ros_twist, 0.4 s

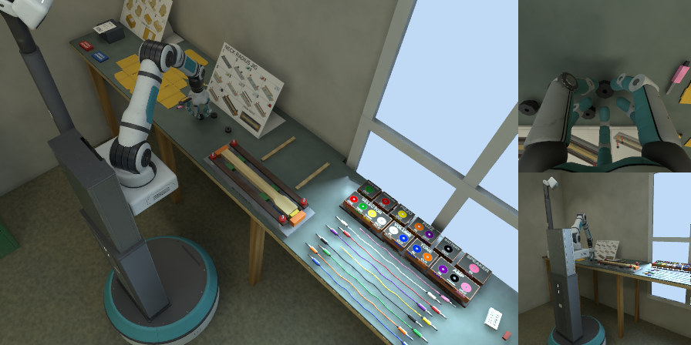R 564 290 44, 0 0 -100, 81 58 0, 41, tips 0 -29 146, 27 -9 147, 17 23 146, -17 23 146, -28 -9 147. Base. Camera -278 -961 1446, 45 43 -78, 73 -69 3

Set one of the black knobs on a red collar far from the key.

twist: {linear: {x: 0.001, y: 0.001, z: -0.050}, angular: {x: 0.00, y: 0.01, z: 0.00}}
gripper: {position: 0.043}
thumb: {thumb_x: 0.000, thumb_y: 0.000, thumb_z: 0.000}
index: {index_x: 0.000, index_y: 0.000, index_z: 0.000}
middle: {middle_x: 0.000, middle_y: 0.000, middle_z: 0.000}
ring: {ring_x: 0.000, ring_y: 0.000, ring_z: 0.000}
little: {little_x: 0.000, little_y: 0.000, little_z: 0.000}
cmd_vel: {linear: {x: 0.000, y: 0.000}, angular: {z: 0.000}}
